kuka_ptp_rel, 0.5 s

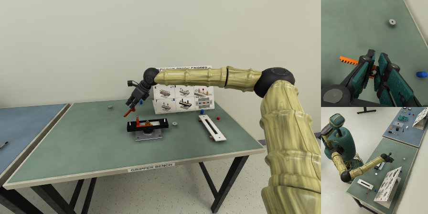R joints 112 40 74 103 103 47 5, 817 -14 103, 35 51 -79, 83 -56 0, 11. Torso joints 467. Head -14 32. Camera 137 -23 488, 82 -21 -53, -24 -97 0

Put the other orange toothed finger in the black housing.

PTP_REL {A1 7.66, A2 4.58, A3 -5.51, A4 10.72, A5 -15.28, A6 2.37, A7 31.74}
GRIP(0.2)
